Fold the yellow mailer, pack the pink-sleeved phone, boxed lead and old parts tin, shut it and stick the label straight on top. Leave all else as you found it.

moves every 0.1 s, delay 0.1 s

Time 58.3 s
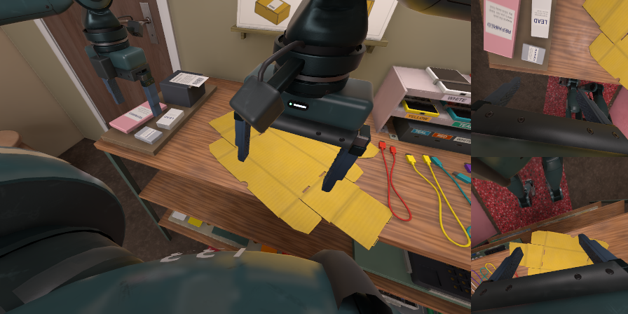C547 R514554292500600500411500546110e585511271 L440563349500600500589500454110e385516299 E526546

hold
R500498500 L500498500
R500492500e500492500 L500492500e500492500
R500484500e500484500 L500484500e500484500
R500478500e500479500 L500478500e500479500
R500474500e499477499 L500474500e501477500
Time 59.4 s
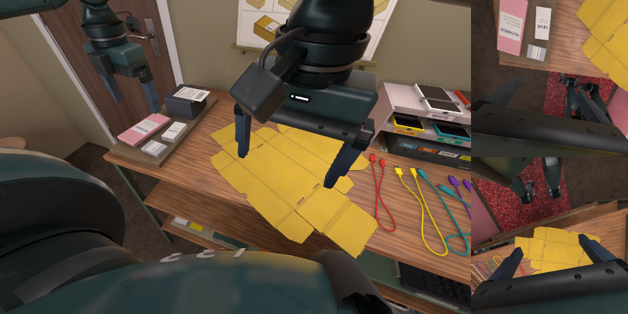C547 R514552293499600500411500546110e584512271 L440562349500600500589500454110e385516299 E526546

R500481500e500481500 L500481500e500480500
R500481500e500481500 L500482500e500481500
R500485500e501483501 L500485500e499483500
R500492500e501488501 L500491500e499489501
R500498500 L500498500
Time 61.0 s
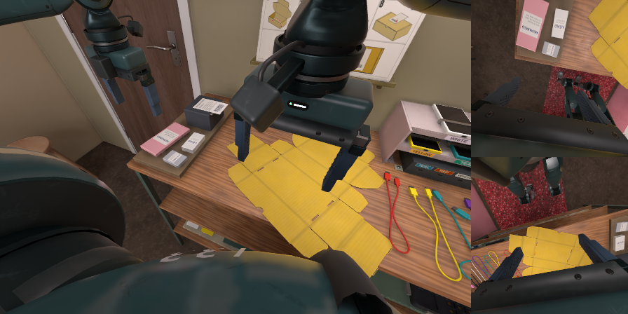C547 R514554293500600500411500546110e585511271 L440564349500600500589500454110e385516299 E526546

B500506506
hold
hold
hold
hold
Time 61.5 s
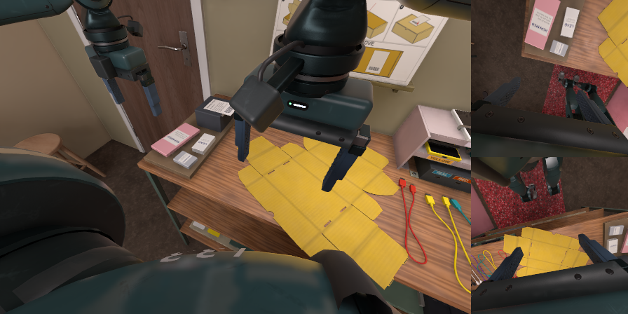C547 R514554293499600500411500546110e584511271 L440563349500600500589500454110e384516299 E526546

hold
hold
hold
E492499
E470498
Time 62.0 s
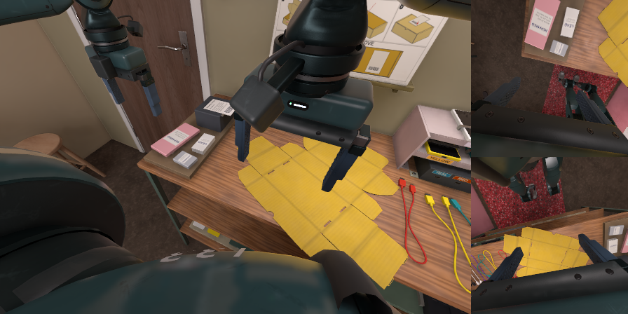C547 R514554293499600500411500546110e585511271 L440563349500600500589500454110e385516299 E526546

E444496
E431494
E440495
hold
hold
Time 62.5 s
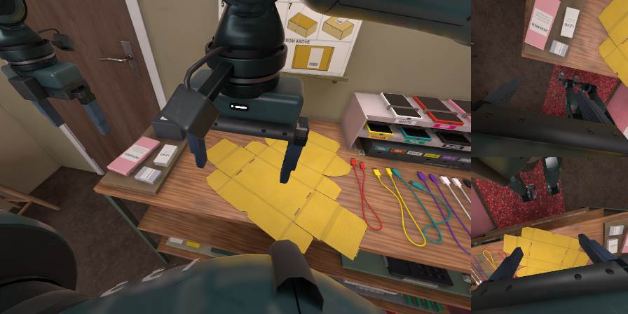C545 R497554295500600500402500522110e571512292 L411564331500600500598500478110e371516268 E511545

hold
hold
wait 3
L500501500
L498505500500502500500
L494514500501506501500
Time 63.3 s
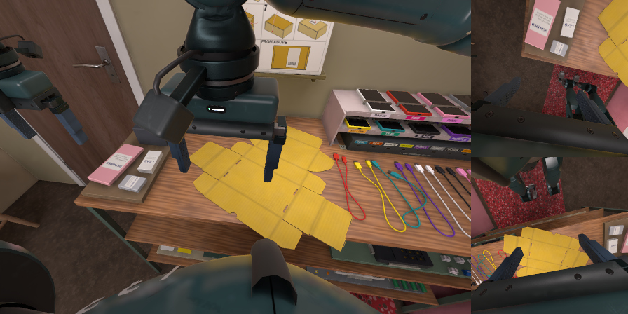C545 R493555295500600500401500516110e568512296 L406564326500600500599500484110e369517261 E508545

L491524500502510502500e494519497
L491533501503515503500e493526497
L495541501504521504500e492534496
L502546503504526504500e493542499
L513548505505531504500e496546504
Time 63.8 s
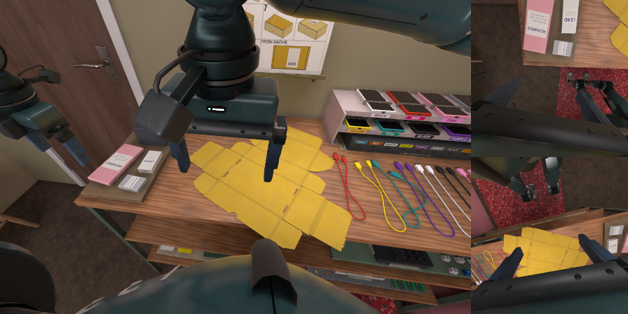C545 R493555295499600500401500516110e568512296 L402579326496600504592505461110e365529259 E508545

L525548507507535504500e501547508
L537543510509538504500e505549511
L548534513511540504500e510546517
L555527511512539505500e513541519
L557517510513537504500e515535519
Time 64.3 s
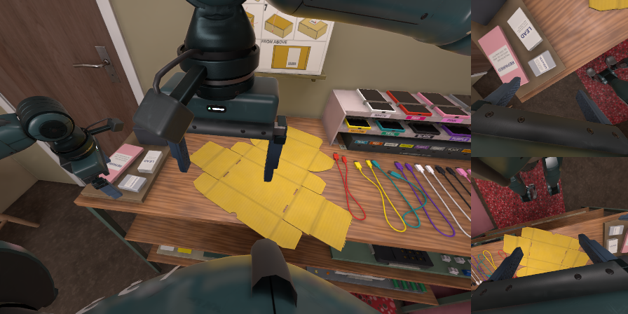C545 R493554295500600500401500516110e568512296 L417603331497598522547520414110e367555265 E508545

L555508507513533503500e516529518
L548503505512527503500e514522516
L538499503510521502500e512515513
L525498501507513501500e508509508
L511499500503506501500
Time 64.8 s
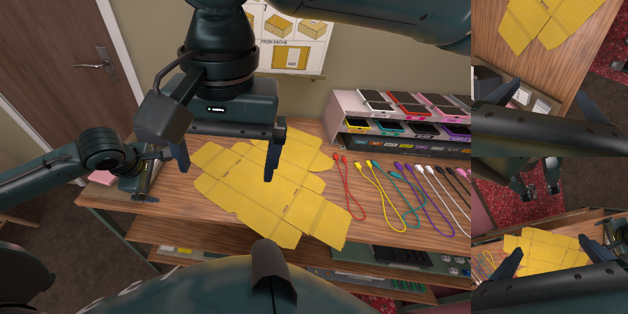C545 R493555295500600500401500516110e568512296 L445608334510590541492542410110e375570274 E508545

hold
hold
hold
hold
R507509508500508500460 L516508491502506499495
R514518517500515500460 L533517481505513499500
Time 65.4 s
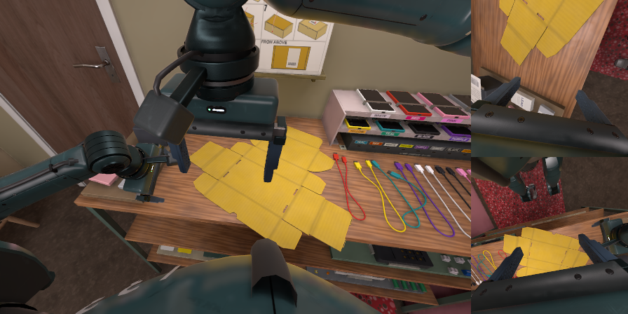C545 R493555295500600500401500516110e568512296 L447608334511589543486545412110e376571275 E508545

R518522520500518500460 L540520477505515499500
R518521519500518500460 L539519476505515500500
R517521519500518500467 L539519476505516500500
R517521520500518500500 L539519476505516499500
R517521520500518500500 L539519477505515499500
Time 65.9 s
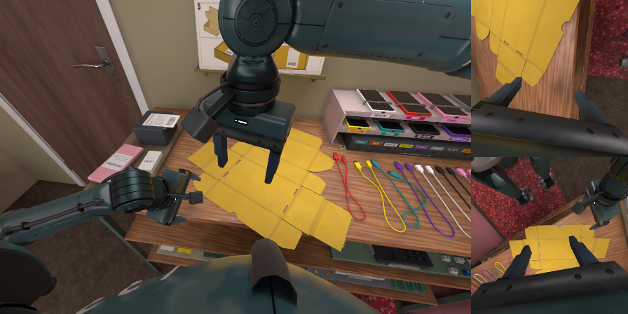C545 R502566305500600500412500547071e577517296 L467618322524585546464552423105e383583275 E508545

R517521520501518500500 L535518478505514499500
R516521519501518500500 L522510486503509499500
R516521519500518500500 L507503495
R517521519500518500500
R517521520500518500500
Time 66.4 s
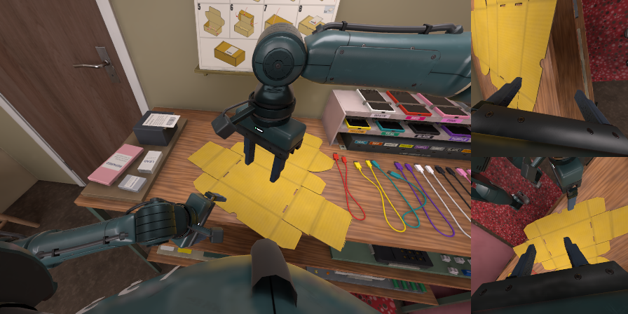C545 R512578315500600500433500574056e584524295 L481625313535582546451558435105e389591274 E508545

R517521520500518500500
R516521519500518500500
R517521519500518500500e506506498
R517520520501517500500e506506498
R517520520501517500500
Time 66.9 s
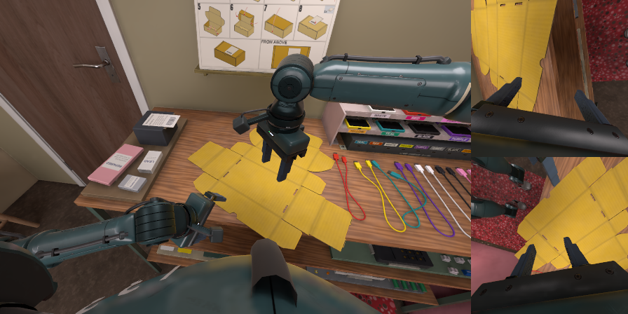C545 R521590326500600499463500593056e589529293 L481625313535582546451558435105e389591274 E508545

R517521519500518500500
R517521519500518500500
R516521520500518500500
R516521519500518500500
R515521518501518500500
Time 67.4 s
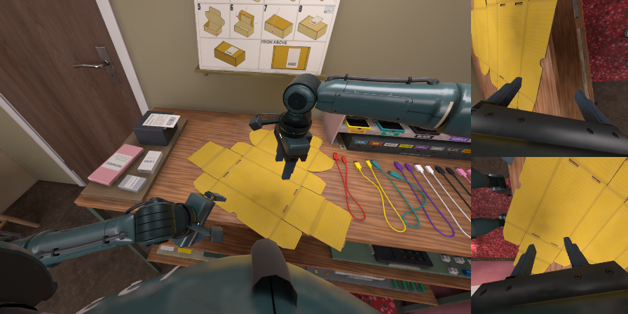C545 R531601337500600500496500600056e591536293 L481625313535582546451558435105e389591274 E508545

R514521516501518500500
R512521514500516500500
R509526511500510500500e497509502
R507530509e494512503
R504532505 Le501500500
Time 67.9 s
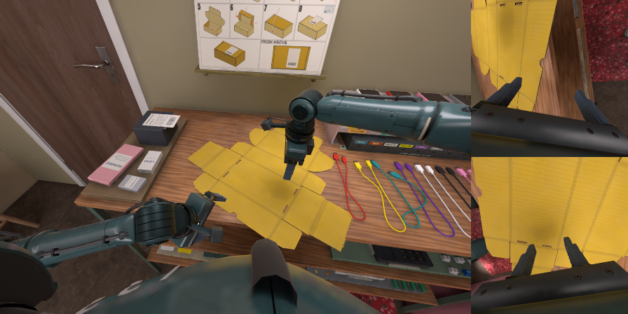C545 R538614345499600500525500597056e591542294 L481625313535582546451558435105e389591274 E508545

R501531501501500500500
R500524500
R500515501
R500512500500500500500
R500511499
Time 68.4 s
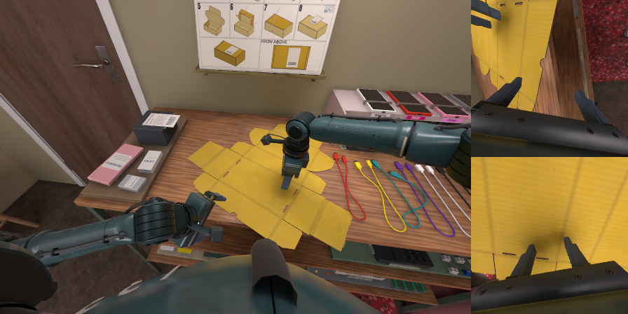C545 R540628346500600500526500597056e589550294 L481625313535582546451558435105e389591274 E508545

R500506500
R500502500
hold
hold
R500502500
R500504500
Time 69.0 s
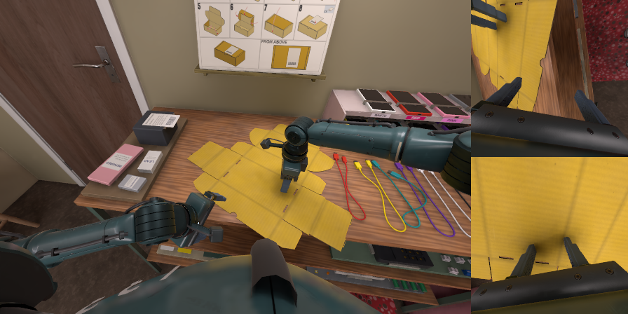C545 R539631346500600500526500597056e588551294 L481625313535582546451558435105e389591274 E508545

hold
hold
R500504500
R499504499e497498502
R494505491
R488505483
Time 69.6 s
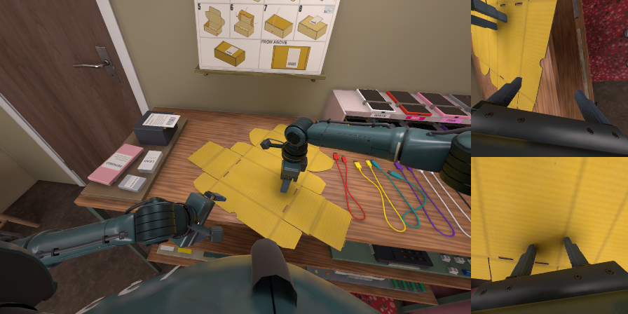C545 R539632346500600500526500597056e588551295 L481625313535582546451558435105e389591274 E508545

R486505478
R485505478 L500501501
R485505478 L501505503
R486505478 L501509506
R486505478 L501511507
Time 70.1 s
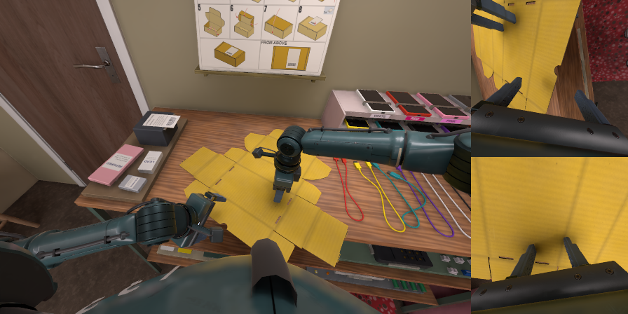C545 R532632336500600500526500597056e589551294 L481626314535582546451558435105e389591274 E508545

R486505479500500500500e497499502 L501511507
R491507486 L501511507
R497508494 L501508506500500500493
L499492502
L497476498500500500483
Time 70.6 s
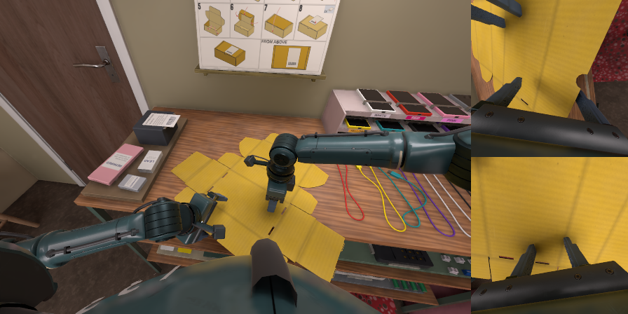C545 R526631329500600500526500597056e588550295 L482631317535582546451558435104e390592274 E508545

L498470498
L500471501499501500485
R501508499 L503473505498503497500
L506476508496505494484
L508481511495506493500
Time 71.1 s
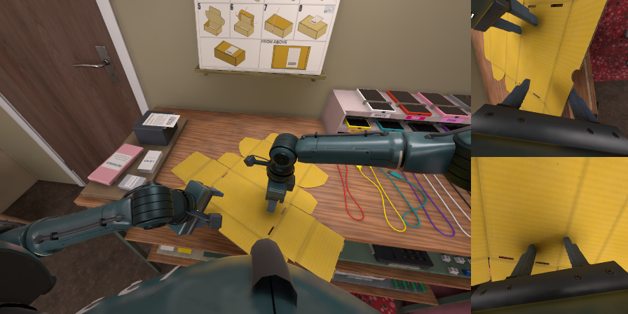C545 R526631329499600500526500596056e588550295 L481617317537582544451558435075e389588279 E508545

L509486513494506493484
L510491514494506493500
L511494515495506493484
L511499516495507493500
L511504516495506493490
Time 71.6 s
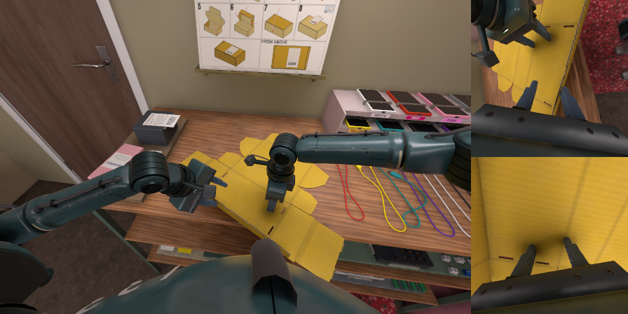C545 R526631329499600500527500596056e588550295 L487611324552580530451557434042e389584283 E508545

L511508516496505493500
L510510515496505494500
L509513513495504497500
L509514512494503500500
L508516511492501504500
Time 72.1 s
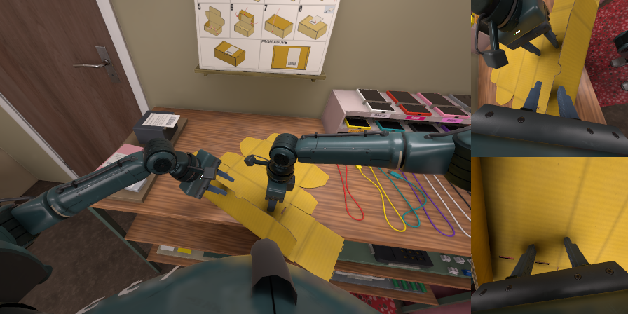C545 R526631329500600500527500596056e588550295 L492614332564575517451557434032e393585287 E508545

L506517509490500507500
L504517506490500508500
L503516504492500507500
L501514502495500505500
hold
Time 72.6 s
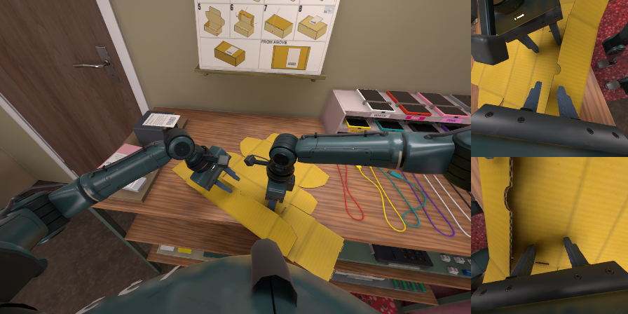C545 R526631329500600500527500596056e588550295 L496619336557582504445542427032e403586295 E508545

hold
hold
hold
hold
hold
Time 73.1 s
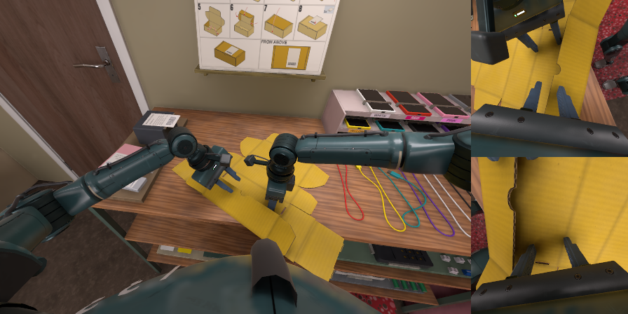C545 R526631329500600500527500596056e588550295 L496619337556583503445540427031e403586295 E508545

hold
hold
hold
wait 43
L498507499
L496500497499502502500
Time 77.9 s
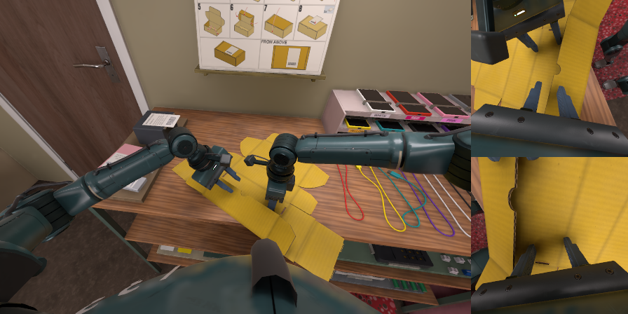C545 R526631329500600500527500596056e588550295 L496619337556583503445540427031e403586295 E508545

L492493495499503502500
L488489491497502504500
L486488486494501506500
L485492484490500509500
L486497484487500511500
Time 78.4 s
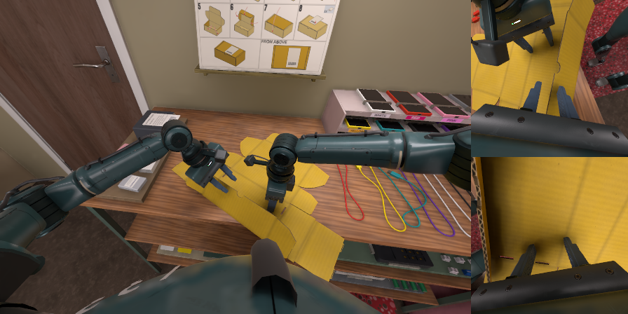C545 R526631329500600500527500596056e588550295 L492614332552585497441534427032e401583296 E508545

L487502484486500512500
L489505486486500512500
L492512490490500508500
L494518493495500504497
L495521494497500503497
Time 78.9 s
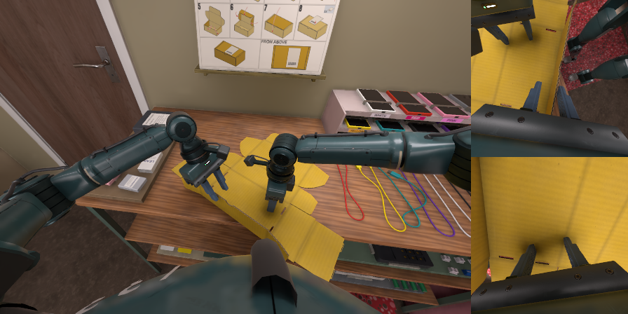C545 R526631329500600500527500596056e588550295 L486616325536590477437505422032e404581300 E508545

L496519496498500502500
L498512497498500501500
hold
hold
hold
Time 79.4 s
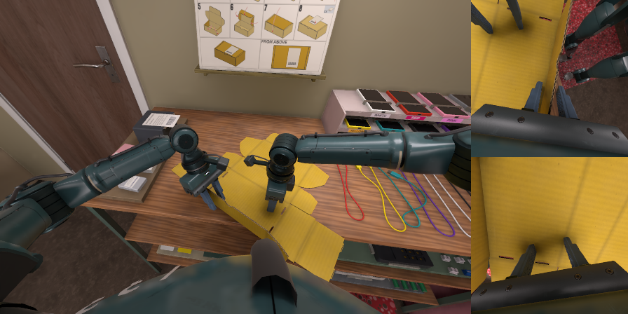C545 R526631329500600500526500596056e588550295 L484623322533591473437500422029e404583298 E508545

hold
hold
L501500502
hold
L500501501
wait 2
R503495497 L500500501500500500471
R506481497
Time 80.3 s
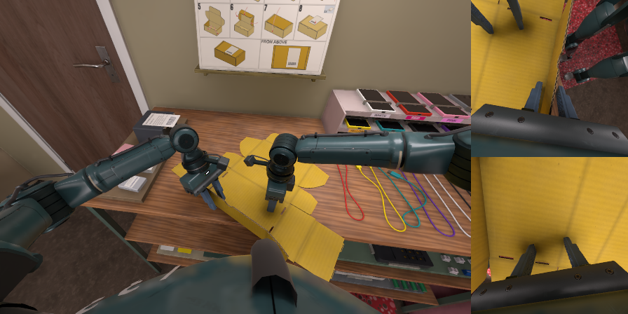C545 R526631329500600500526500596056e588550295 L484623323533591473437500422029e404583298 E508545

R506470499 L500500500
R506469499500500500539
R509472501500500501500
R514476503501500503500
R522481506502499508500
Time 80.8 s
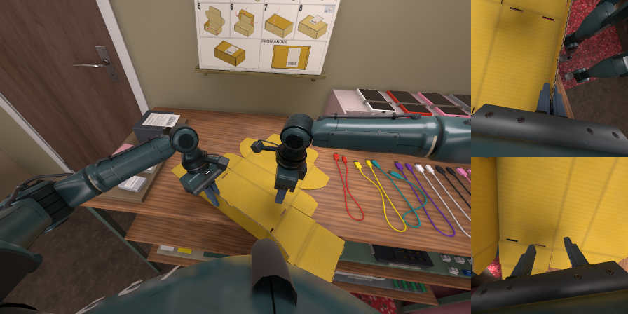C545 R531616328498600501526500597056e593543292 L484623323533591473437500422003e404583298 E508545

R528485510503498514500e537497473
R533489512503498517500
R536491513503499518500
R538492514504499518500
R538492515504498517500
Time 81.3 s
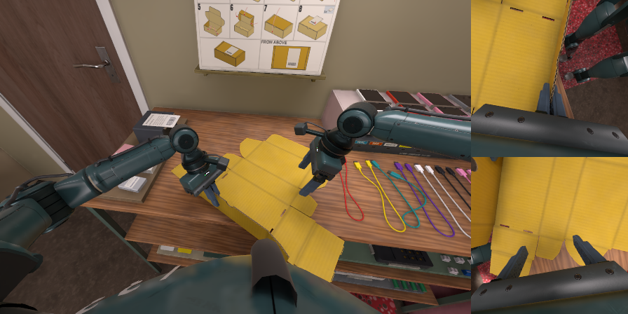C545 R548609334471595506524501597094e611543277 L484623323533591473437500422003e404583298 E508545

R537493514504498517500
R534494513503499517495
R525497509500501516500
R514500505496502514500
R506501503492504513500
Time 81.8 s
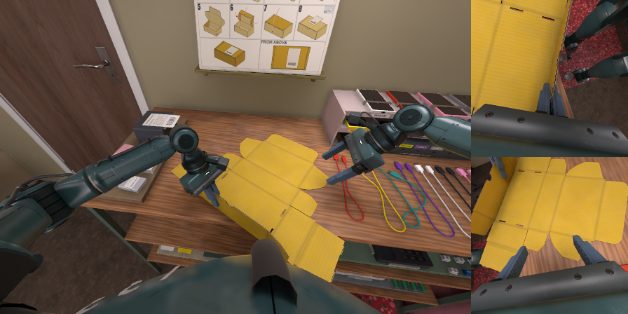C545 R565606340443581510523504597090e620550264 L484623323533591473437500422003e403583298 E508545

R502501501489505512500 L501499500
R501501500488506512500 L503490499498497502500
R501501501489506512500 L506481497495494503500
R502501501489506512500 L511481495495489503500
R501501500488506512500 L513485493496485502500
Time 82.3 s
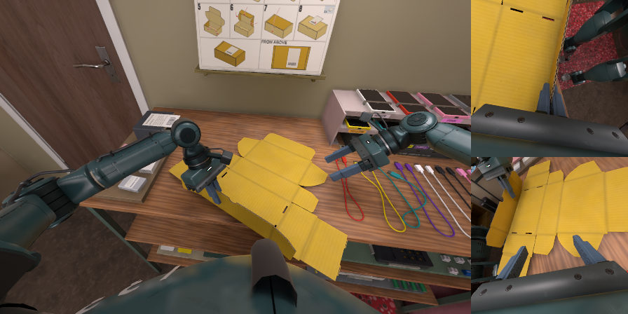C545 R567606340425566502529529591090e618555266 L486618322532590472442495418003e405582299 E508545

R500501500488506512500e495507505 L514487492497483501500
R500502501488505512500 L514488492497483501500
R500502502489505512500 L514488493496483501500
R500502501489506512500e493516503 L512485495495484501500
R500502500488506512500e492520501 L509478496493489502500
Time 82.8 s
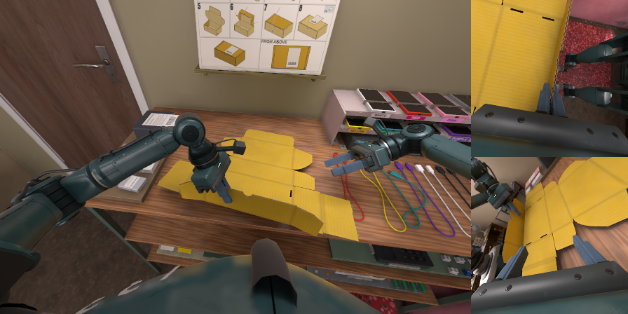C545 R567607341412547499528555579090e615560269 L493611318537590477472487405003e408583300 E508545

R501501501488506512500 L507470497490495502500
R501502502488506512500e490519502 L504464501488498502500
R500502502489506512500 L502461502486500503500e513478519
R500502501489505512500e489519501 L501459503486500503500e509468521
R501501502488505512500 L500462503488500502500e506466518
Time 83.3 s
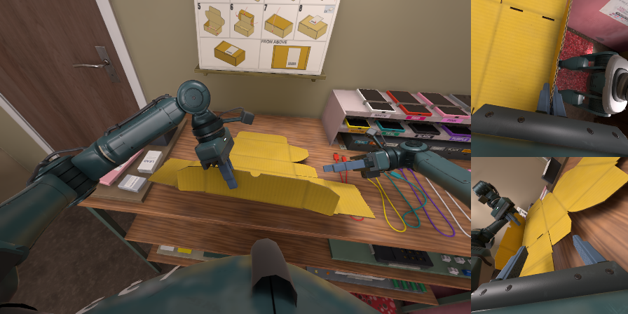C545 R567608341403525501520576561090e610570270 L496592317535585461480466408003e414576308 E508545

R501502502488506512500e489517500 L500477502492500501500e503479510
R501501503490506511500 L500492501
R501501501493503507500
hold
R499500500500500500500
